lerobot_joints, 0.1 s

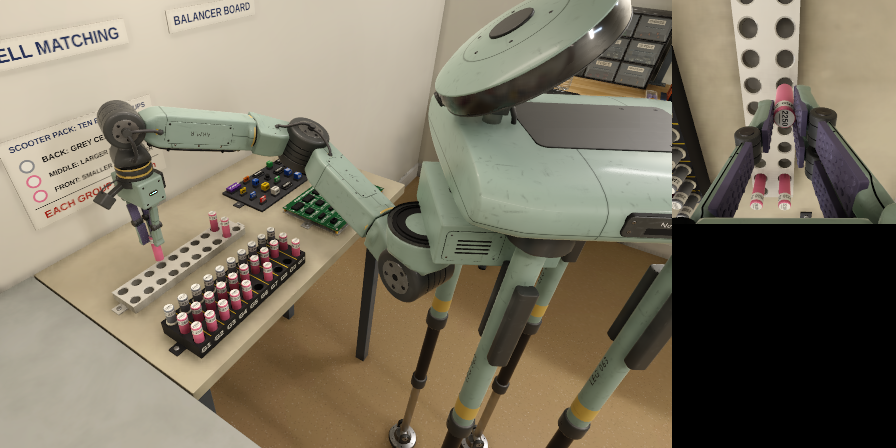R joints 52 109 -76 82 -72 106 -23, 762 -79 104, 0 1 -100, 84 -54 -1, 16. Torso joints 549. Base. Camera 390 609 668, -1 -80 -60, -100 -2 4
{"j1.pos": 52.1, "j2.pos": 108.7, "j3.pos": -75.8, "j4.pos": 81.6, "j5.pos": -72.4, "j6.pos": 106.0, "j7.pos": -23.2, "grip.pos": 13, "t1.pos": 548.7, "forward.pos": 0.0, "left.pos": 0.0, "turn_left.pos": 0.0}

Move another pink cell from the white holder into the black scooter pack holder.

{"j1.pos": 52.8, "j2.pos": 111.9, "j3.pos": -73.1, "j4.pos": 80.4, "j5.pos": -69.7, "j6.pos": 109.2, "j7.pos": -23.3, "grip.pos": 9, "t1.pos": 548.7, "forward.pos": -0.1, "left.pos": 0.0, "turn_left.pos": 0.0}
